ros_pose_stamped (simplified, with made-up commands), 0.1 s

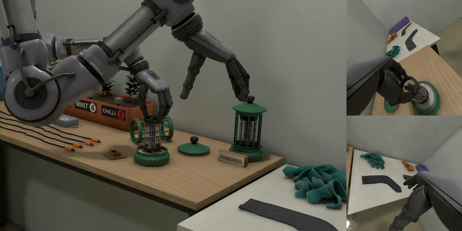R 454 -215 1140, 0 0 -100, 100 0 0, 96, tips 15 -12 123, 26 105 124, 5 106 125, -16 106 122, -40 102 103. L 380 317 958, 1 -1 -100, -82 58 -1, 36, tips 14 -20 124, 23 -71 124, 5 -72 124, -13 -69 122, -33 -70 110. Base. Camera 239 -1232 1362, 13 96 -25, 99 -12 4
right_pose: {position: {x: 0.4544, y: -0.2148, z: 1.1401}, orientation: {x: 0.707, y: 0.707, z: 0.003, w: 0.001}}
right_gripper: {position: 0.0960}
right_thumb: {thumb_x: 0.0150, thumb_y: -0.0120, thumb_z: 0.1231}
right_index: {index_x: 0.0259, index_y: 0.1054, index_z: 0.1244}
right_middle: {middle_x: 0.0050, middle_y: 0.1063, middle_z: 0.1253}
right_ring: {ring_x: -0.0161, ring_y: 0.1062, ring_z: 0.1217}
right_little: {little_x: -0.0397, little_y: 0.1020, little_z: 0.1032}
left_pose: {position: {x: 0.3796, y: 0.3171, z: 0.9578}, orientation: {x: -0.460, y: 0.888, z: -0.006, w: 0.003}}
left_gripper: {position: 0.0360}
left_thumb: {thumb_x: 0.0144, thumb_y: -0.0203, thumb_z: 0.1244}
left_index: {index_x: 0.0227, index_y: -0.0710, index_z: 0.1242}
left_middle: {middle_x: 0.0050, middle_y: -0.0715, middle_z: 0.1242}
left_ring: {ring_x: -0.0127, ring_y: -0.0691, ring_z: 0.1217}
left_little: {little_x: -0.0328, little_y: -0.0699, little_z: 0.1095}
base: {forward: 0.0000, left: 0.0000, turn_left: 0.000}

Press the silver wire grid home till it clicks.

right_pose: {position: {x: 0.4523, y: -0.2167, z: 1.1402}, orientation: {x: 0.707, y: 0.707, z: 0.001, w: 0.001}}
left_pose: {position: {x: 0.3733, y: 0.3175, z: 0.9458}, orientation: {x: -0.460, y: 0.888, z: 0.004, w: -0.008}}
left_gripper: {position: 0.0211}
left_thumb: {thumb_x: 0.0164, thumb_y: -0.0403, thumb_z: 0.1204}
left_index: {index_x: 0.0217, index_y: -0.0640, index_z: 0.1242}
left_middle: {middle_x: 0.0050, middle_y: -0.0684, middle_z: 0.1243}
left_ring: {ring_x: -0.0130, ring_y: -0.0684, ring_z: 0.1218}
left_little: {little_x: -0.0325, little_y: -0.0691, little_z: 0.1095}
base: {forward: -0.0001, left: -0.0001, turn_left: -0.001}
